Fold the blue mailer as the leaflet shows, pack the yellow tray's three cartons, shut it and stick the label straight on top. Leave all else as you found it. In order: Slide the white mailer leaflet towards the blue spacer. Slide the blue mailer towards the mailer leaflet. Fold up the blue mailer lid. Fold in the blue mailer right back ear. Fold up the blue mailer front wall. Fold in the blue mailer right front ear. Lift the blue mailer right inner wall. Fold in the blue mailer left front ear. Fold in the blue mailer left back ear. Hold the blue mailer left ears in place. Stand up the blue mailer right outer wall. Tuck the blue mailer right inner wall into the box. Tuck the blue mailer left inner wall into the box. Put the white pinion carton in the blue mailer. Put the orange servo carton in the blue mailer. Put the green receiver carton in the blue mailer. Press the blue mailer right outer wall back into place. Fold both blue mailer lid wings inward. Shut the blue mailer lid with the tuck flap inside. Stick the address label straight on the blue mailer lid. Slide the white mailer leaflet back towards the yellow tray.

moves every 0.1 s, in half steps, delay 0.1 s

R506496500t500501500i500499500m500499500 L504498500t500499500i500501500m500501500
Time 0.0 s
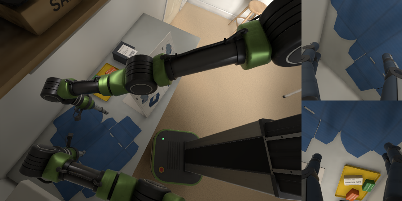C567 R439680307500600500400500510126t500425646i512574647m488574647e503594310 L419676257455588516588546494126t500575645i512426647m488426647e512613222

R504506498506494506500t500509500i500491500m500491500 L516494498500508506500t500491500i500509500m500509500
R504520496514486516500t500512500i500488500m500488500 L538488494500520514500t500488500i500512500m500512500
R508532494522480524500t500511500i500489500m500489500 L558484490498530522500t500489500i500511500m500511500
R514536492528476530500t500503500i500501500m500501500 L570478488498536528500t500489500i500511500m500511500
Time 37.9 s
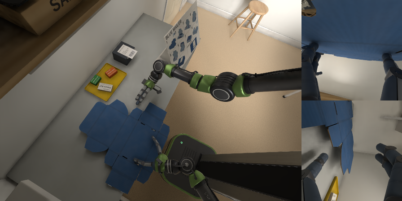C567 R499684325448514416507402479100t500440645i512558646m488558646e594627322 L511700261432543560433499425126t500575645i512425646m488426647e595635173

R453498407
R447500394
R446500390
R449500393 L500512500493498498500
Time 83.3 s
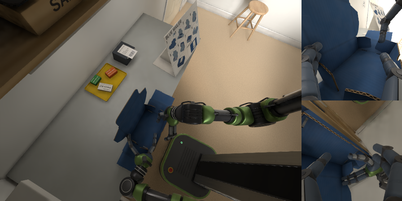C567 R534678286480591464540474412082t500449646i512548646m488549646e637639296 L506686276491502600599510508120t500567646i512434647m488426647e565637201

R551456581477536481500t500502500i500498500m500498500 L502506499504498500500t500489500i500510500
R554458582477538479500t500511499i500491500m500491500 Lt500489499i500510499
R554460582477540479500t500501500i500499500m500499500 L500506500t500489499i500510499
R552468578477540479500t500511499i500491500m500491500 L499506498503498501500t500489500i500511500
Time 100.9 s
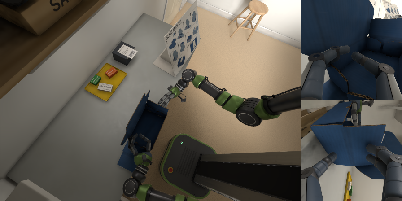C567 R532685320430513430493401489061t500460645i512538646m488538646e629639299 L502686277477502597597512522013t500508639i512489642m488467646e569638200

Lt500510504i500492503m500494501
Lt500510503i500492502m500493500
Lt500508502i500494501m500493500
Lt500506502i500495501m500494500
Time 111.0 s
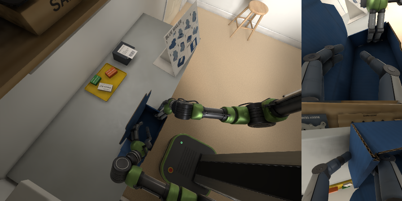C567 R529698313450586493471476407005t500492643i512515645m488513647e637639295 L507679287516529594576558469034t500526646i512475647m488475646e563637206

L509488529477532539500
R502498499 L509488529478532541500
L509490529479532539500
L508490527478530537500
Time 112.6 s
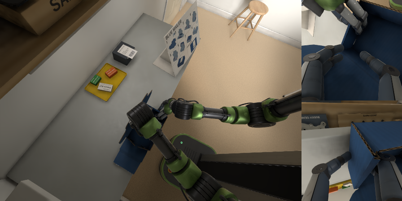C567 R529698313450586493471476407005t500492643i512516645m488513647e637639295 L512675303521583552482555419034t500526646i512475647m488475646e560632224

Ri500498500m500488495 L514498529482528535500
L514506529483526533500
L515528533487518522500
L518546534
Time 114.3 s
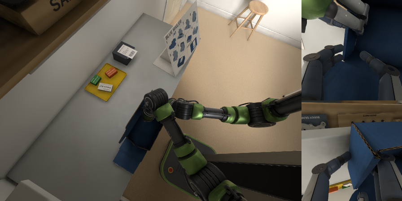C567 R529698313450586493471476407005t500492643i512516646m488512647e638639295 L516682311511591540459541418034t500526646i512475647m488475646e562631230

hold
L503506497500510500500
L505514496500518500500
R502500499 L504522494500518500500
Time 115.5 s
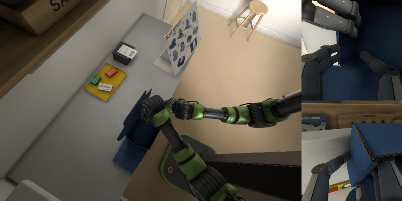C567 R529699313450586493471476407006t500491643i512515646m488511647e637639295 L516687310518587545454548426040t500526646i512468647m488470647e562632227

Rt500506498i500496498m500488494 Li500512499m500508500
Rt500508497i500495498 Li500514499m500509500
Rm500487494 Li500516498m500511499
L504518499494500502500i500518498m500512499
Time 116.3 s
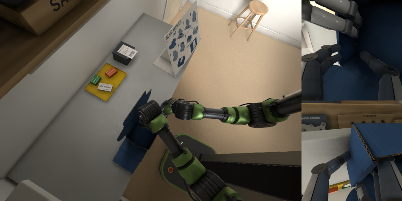C567 R529699313450586493471476407005t500490643i512515646m488511647e637639295 L516688310522583552455556430039t500526646i512469648m488472647e563633224

R500502500 L500534494513500490500i500521496m500513498
Rm500493497 L500538494524502484500i500521496m500513498
R498504501t500502500 L500542494528502483500i500522495m500513497
R498506501t500501500i500499500m500494498 L502544495529502482500i500523494m500514497
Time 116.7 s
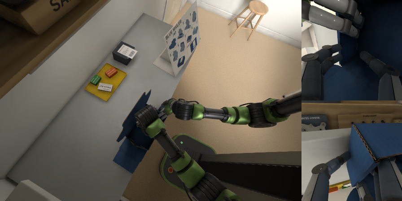C567 R529699313450586493471476407007t500490644i512516646m488512647e637639295 L516689310529573562459568439038t500526646i512470648m488472647e562634221

Rt500500501m500495498 L503542497528502483500i500524494
L503538497519500488500i500525494m500515497
Rt500502499 Li500526493m500516497
Rt500501499 Li500528492m500517496
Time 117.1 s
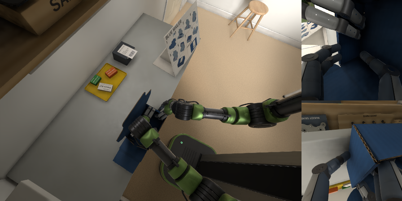C567 R529699313450586493471476407007t500489645i512516646m488512647e637639295 L516691310535560572465580451039t500526646i512469648m488471648e562634218

Rt500502499 L503522497494500502500i500529491m500518495
Rt500501500m500496499 L506508500i500530490m500519495
Ri500501500 L507492502491500504500i500531490m500520495
R500498500i500500499m500496498 L506472500482500509500i500531490m500520495
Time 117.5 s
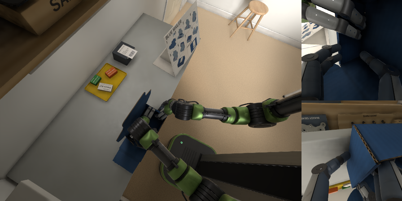C567 R529699313450586493471476407007t500489644i512516646m488512647e637639295 L516691310536559572466580451037t500526646i512471648m488473647e562635218

R500494500t500502499m500494498 L503456497475498514500i500529490m500517495
Rt500503498i500498499m500493497 L502460495477498513500m500503499
R502494499t500503499m500494498 Li500491503m500489503
Rt500501500i500500501m500496499 L503484497i500481507m500486504
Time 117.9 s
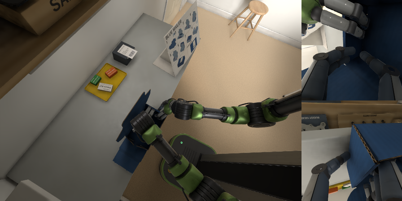C567 R529699313450586493471476407007t500489644i512516645m488512647e637639295 L516686310532568566462573443015t500526646i512499638m488489643e563635219

Li500479508
Rt500503499i500499500m500495498 Li500486504m500494501
Rt500501499i500500499m500496498
Rt500502499i500499500m500495498
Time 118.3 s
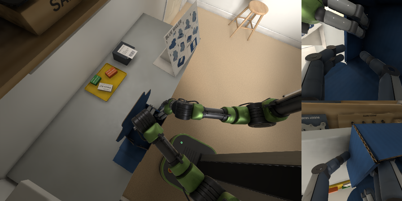C567 R529699313450586493471476407007t500489645i512515646m488512647e638639295 L516685310531570565461571442033t500526646i512477647m488476647e563634219

Li500498500
L502500499
hold
L503502501
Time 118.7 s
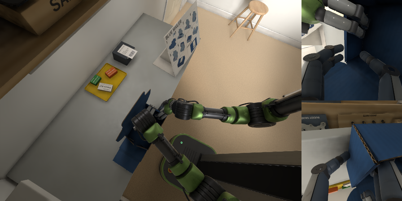C567 R529699313450586493471476407008t500489644i512515646m488511647e638639295 L516685310531570565461571442034t500526646i512475647m488475647e563634219

hold
L502500499
hold
hold
Rt500504499i500499499 L495486455504500499500t500504500i500496500m500496500
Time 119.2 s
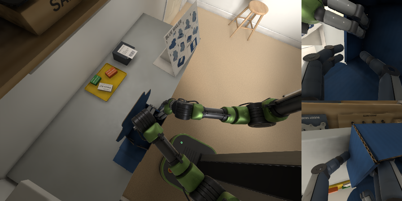C567 R529699313450586493471476407008t500489644i512515646m488511647e638639295 L516685310531570565461571442034t500526646i512475647m488475647e563634219

Rt500508497i500496498m500492497 L486472411507498497500t500512500i500488500m500488500
R504496500500498500500t500510496i500494498m500491497 L480460373511498496500t500513500i500487500m500487500
R510494503500496500500t500512494i500493497m500488495 L477454359512496497500
R512496504500494500500t500514493i500491497m500486494 L480458355514498497500t500504500
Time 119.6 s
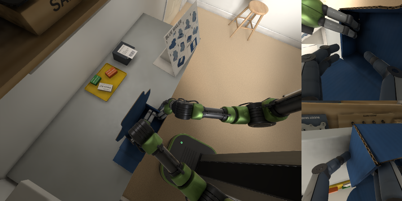C567 R529698313450586493471476407006t500490644i512515645m488511647e638639295 L514681298531567568463574444055t500537646i512465647m488465647e566636213

R513500506500492500500t500515493i500490496m500485494 L482464357514496497500
R510502505t500514493 L488476356518490497500
L494486358525482499500
L500500358532476500500
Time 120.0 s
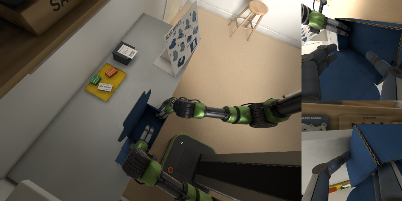C567 R531699314451587491475476406005t500491643i512514645m488511647e639639295 L511675275530560574466579449060t500539646i512462647m488462647e573639202

L504510359537472501500
L510524363539468500500
L514536367539468500500
L521556378538470493500
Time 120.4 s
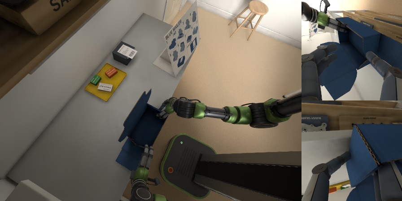C567 R531698314451586491475476406005t500491643i512514645m488511647e640639295 L511678251516542589474589463060t500539646i512462647m488462647e592639196

L527574388537474485500
L534596401536478477500
L536604413535480475500
L530582439525486482500
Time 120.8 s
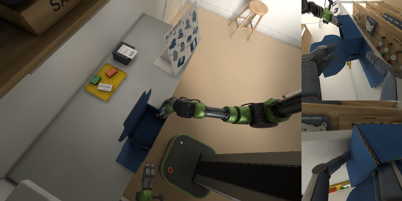C567 R531699314451586491475476406005t500491643i512514645m488511647e640639295 L514688237508525597485596477060t500539646i512462647m488462647e596638198

hold
hold
L505504496
hold
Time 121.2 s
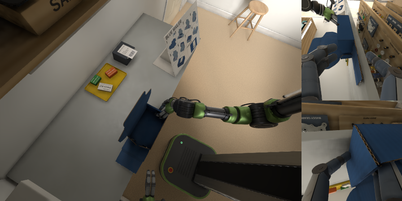C567 R531699314451587491475476406005t500491643i512514645m488511647e640639295 L517696231504516599492598485060t500539646i512462647m488462647e593639200

hold
L498544490507498495500
R502496499 L493588481514498492500
R504494499500498500500 L488620475520496490500
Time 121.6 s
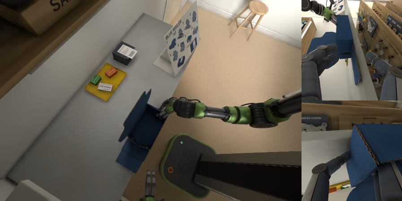C567 R531698314451586491475476406005t500491643i512514645m488511647e640639295 L517701230504513599494599487060t500539646i512462647m488462647e590639199

R507494497500494500500 L487624473518496491500
L490602476514496492500
R507500497 L498566484
R506502498i500491497m500485493 L502532493504498499500
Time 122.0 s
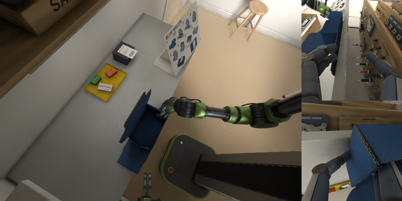C567 R531698314451587490477476406005t500491643i512514645m488511647e640639295 L514716226503504600498600496060t500539646i512462647m488462647e575639194

hold
R504502500
hold
hold
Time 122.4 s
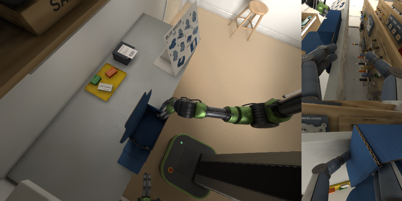C567 R532698313451587489477476406005t500491643i512515645m488511647e641639295 L514719226502503600498600497060t500539646i512462647m488462647e570638192

hold
Rt500511495i500493498m500488495 L464500518499508498500
Rt500504498i500497499m500495498 L432500535499514498500
Rt500499500i500501500m500501500 L430498536500514500500
R500500500t500498500i500502500m500502500 L454498525500510500500
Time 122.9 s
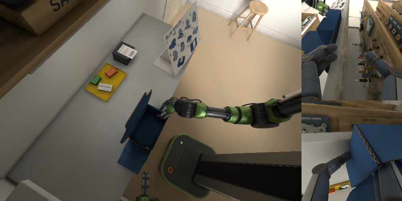C567 R532698314451587489477476406005t500491644i512515646m488511647e641639295 L511719228505503600498600497060t500539646i512462647m488462647e565637191

Rt500497500i500503500m500503500
Rt500496500i500504500m500504500
Rt500487501i500511500m500513499
R502492499t500487501i500509500m500511499
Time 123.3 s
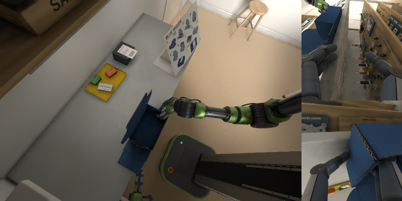C567 R532699314451587489477476406012t500487644i512518646m488515647e641639295 L505719231509503600498600497060t500539646i512462647m488462647e555635190

R494462500498512494500t500490501i500505500
R486428501493524488500i500501501m500503500
R481400501489534483500
R478396498484536481500
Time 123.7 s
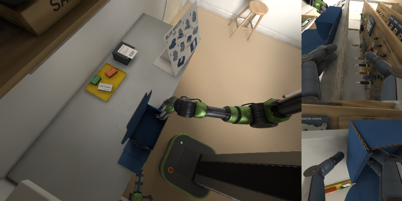C567 R531693314453588491470475408033t500475645i512526646m488525646e636639295 L505719231509503600498600497060t500539646i512462647m488462647e555635190

R475420491474528482500
R469450482464516484500
R467476476456508487500
R464486473453504489500
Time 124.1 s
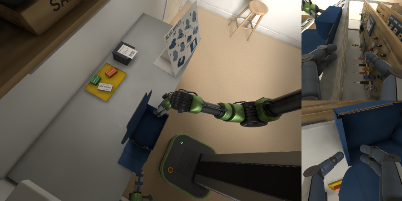C567 R526681312460590485455466417033t500475645i512525647m488525646e624639296 L505719231509503600498600497060t500539646i512462647m488462647e555635190

R464490473453504489500
R465494471453502490500
R464514463462502491500
R464540452472500494500
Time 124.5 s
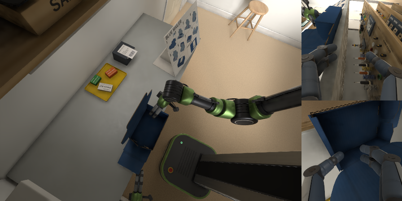C567 R521680308464587466451452427033t500475645i512525647m488525646e617638298 L505719231509503600498600497060t500539646i512462647m488462647e555635190

R463566439484500498500
R465582434
R476576449
R488562468t500499501
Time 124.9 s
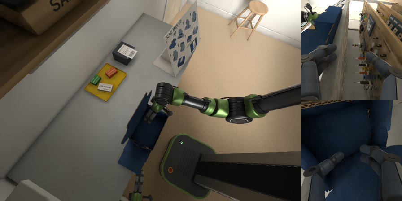C567 R515688299466583456450445434033t500475645i512525647m488525646e611637299 L505719231509503600498600497060t500539646i512462647m488462647e555635190

R496546489
R501538497 L503494501
R503526501 L499472503
Rt500499500 L495446504499500498500
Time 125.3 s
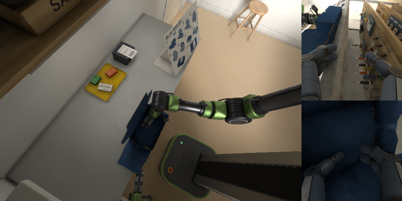C567 R513697295466583456450444434032t500476645i512525647m488525646e609636298 L505719231509503600498600497060t500539646i512462647m488462647e556635190

Rt500496501 L490434506499500492500
Rt500493501 L487434510498498484500
Rt500492502 L488442513498496473500
Rt500490502 L492446518498496467500
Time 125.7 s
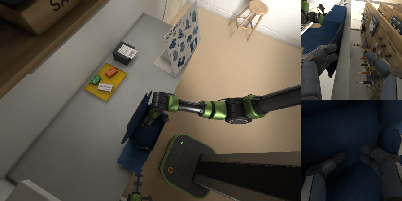C567 R513698296466583456450444434029t500480644i512525647m488525646e609636298 L503710232509504600503600496060t500539646i512462647m488462647e564637193

Rt500489503 L499440524495498472500
Rt500488503 L505432530495500483500
Rt500487503 L512424536494502496500
Rt500487503 L517424543495504504500
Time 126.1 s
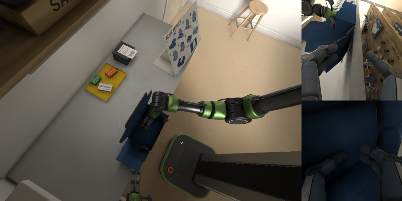C567 R513698295466583456450444434029t500479644i512525647m488525646e609636298 L502702234508505600516598494059t500539646i512464646m488462647e568638194

Rt500486503 L518426551494506513500i500496500
Rt500485503 L517434560495508519500
Rt500484503 L515442570498508522500i500495500
Rt500483503 L513452577501506523500
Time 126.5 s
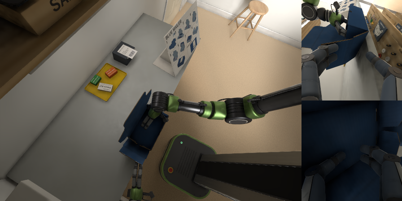C567 R513697295465583456450444434030t500478644i512525647m488525646e609636298 L505691242510509599512599490059t500539646i512464646m488462647e577639196

L511460582502506523500
Rt500482503 L510468580502504523500i500497501
L507478562502502516500
Rt500481503 Li500499501
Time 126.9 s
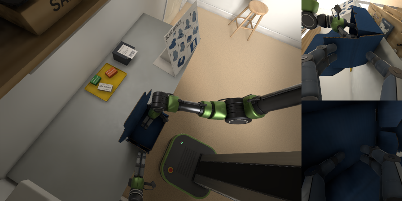C567 R513697295465583456450444434031t500477644i512525647m488525646e609636298 L506685253513510599499600490061t500539646i512461646m488462647e582639197

hold
R509510501t500480503 Li500501500
Rt500479503
Li500501500
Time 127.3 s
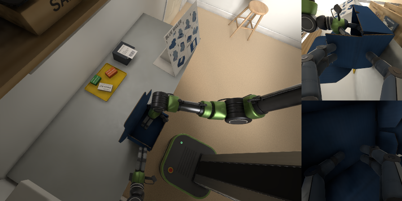C567 R513697295465583456450444434032t500476645i512525647m488525646e609636298 L506683258513510599495599491061t500539646i512460647m488462647e584639197

Rt500479503 Li500502500
Rt500478503
L501498504
Rt500478503 Li500503500
Rt500477503
Li500502499
Li500502499
Rt500477502
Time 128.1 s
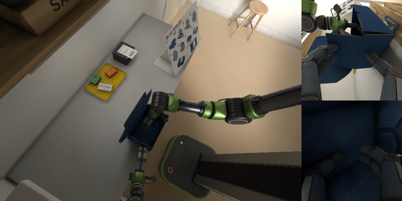C567 R513697295465583456450444434033t500475645i512525647m488525646e609636298 L506683258513510599495599491060t500539646i512462646m488462647e584639197

hold
Rt500476502
L501498508493500505500
L497494520480502510500
L495492530468504517500
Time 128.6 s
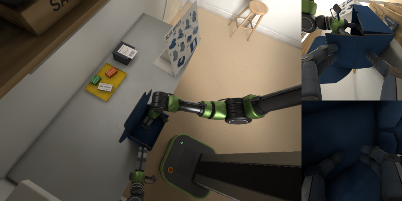C567 R513697295465583456450444434033t500475645i512525647m488525646e609636298 L506683259513513598494599488059t500539646i512463646m488462647e584639197

Rt500476502 L495490536459504521500i500500501
Rt500475502 L497492536456504524500i500499501
L502492532456502524500
L505496528456500526500
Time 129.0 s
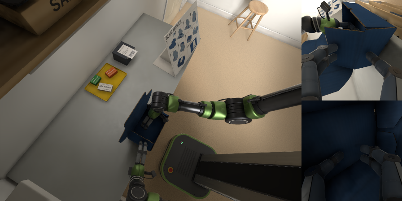C567 R513697295465583456450444434033t500475645i512525647m488525646e609636298 L505683263513532594484594470060t500539646i512463646m488462647e585639196

L508498525456500526500
Rt500475502 L510502524456500526500
L509504522456500524500i500499500
Rt500474502 L511508522456500524500
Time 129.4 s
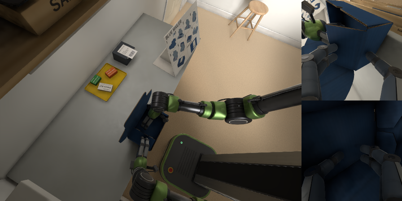C567 R513697295465583456450444434033t500475645i512525647m488525646e609636298 L506683267506557582471580447060t500539646i512463647m488462647e587639195

L510512520456500524500
L510516520455500527500
L509520518455498527500
L508516514463498521500
